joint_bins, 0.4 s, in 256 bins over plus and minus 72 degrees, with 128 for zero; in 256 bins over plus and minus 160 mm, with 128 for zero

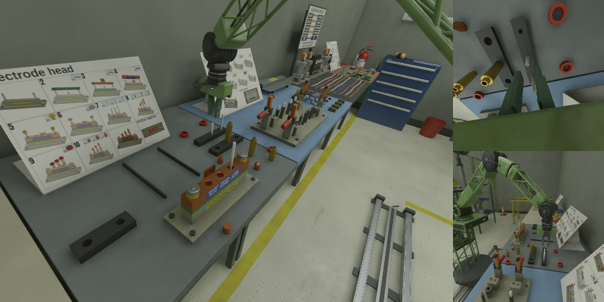R joints 14 52 78 0 50 69, 987 -233 94, 0 0 -100, 99 12 0, 22. Torso joints 683. Base. Camera 444 304 446, 54 -64 -55, -71 -70 12

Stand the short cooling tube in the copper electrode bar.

128 129 127 128 128 128 53 128 128 128 128
